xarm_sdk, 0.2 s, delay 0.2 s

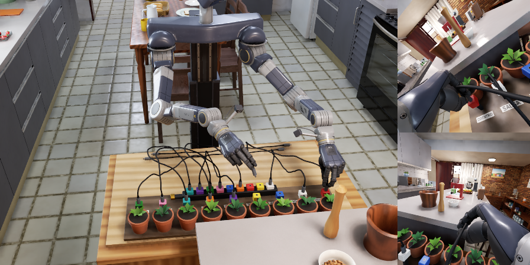R 759 74 253, 40 57 -71, 89 -6 45, 0, tips 15 39 124, 23 49 125, 7 56 126, -10 42 58, -22 41 52. L 748 360 134, 24 -1 -97, -97 -5 -24, 0, tips 16 -41 123, 24 -49 125, 7 -57 126, -10 -43 56, -22 -42 51. Base. Camera 1816 -194 1125, -82 7 -56, 9 100 -2
right.set_servo_cartesian([758.6, 74.3, 252.6, 147.4, -32.4, 104.9])
right.set_gripper_position(0)
right.move_thumb(15.3, 39.2, 124.2)
right.move_index(23.2, 49.1, 124.5)
right.move_middle(6.6, 55.8, 125.9)
right.move_ring(-10.0, 42.0, 57.5)
right.move_little(-21.7, 41.1, 52.0)
left.set_servo_cartesian([747.9, 359.6, 133.6, -165.9, -1.0, -87.6])
left.set_gripper_position(0)
left.move_thumb(16.0, -41.5, 123.1)
left.move_index(23.9, -49.2, 125.4)
left.move_middle(6.6, -56.9, 126.2)
left.move_ring(-10.2, -43.1, 56.2)
left.move_little(-22.2, -41.7, 50.9)
base.move(0.0, 0.0, 0.0)

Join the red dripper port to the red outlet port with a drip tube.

right.set_servo_cartesian([739.5, 81.7, 246.3, 151.9, -28.3, 101.4])
right.move_thumb(15.3, 46.7, 121.6)
right.move_index(22.8, 47.7, 124.0)
right.move_middle(5.9, 51.6, 123.9)
right.move_ring(-10.1, 42.3, 57.7)
right.move_little(-21.4, 41.2, 51.9)
left.set_servo_cartesian([748.4, 361.1, 136.8, -166.3, -1.1, -87.2])
left.move_thumb(15.5, -42.5, 122.8)
left.move_index(23.4, -50.6, 124.9)
left.move_middle(6.1, -52.1, 123.9)
left.move_ring(-10.2, -40.6, 59.2)
left.move_little(-21.2, -41.2, 52.9)
base.move(0.0, 0.1, 0.0)
